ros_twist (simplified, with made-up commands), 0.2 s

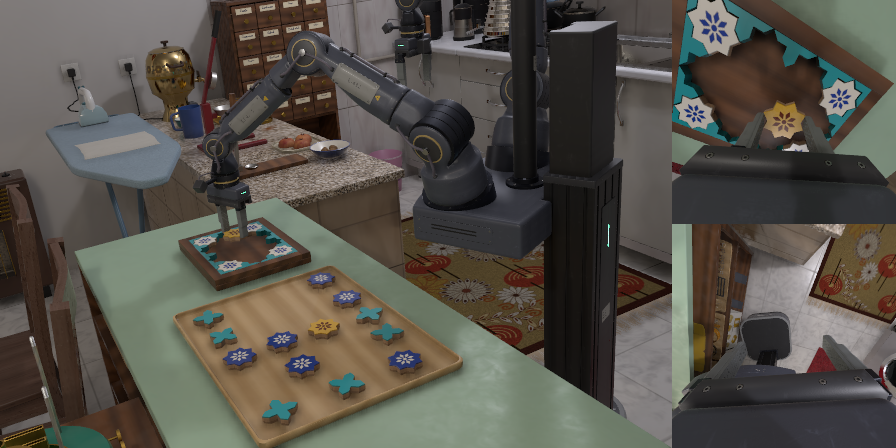R 396 -203 317, 0 0 -100, 0 -100 0, 110. L 563 385 62, 0 0 -100, 100 0 0, 56. Base. Camera -731 1443 694, 62 -69 -36, -77 -63 -11

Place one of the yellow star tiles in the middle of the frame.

right_twist: {linear: {x: 0.000, y: 0.000, z: 0.000}, angular: {x: 0.00, y: 0.00, z: 0.00}}
right_gripper: {position: 0.110}
left_twist: {linear: {x: 0.002, y: 0.000, z: -0.010}, angular: {x: 0.00, y: 0.00, z: 0.00}}
left_gripper: {position: 0.052}
cmd_vel: {linear: {x: 0.000, y: 0.000}, angular: {z: 0.00}}
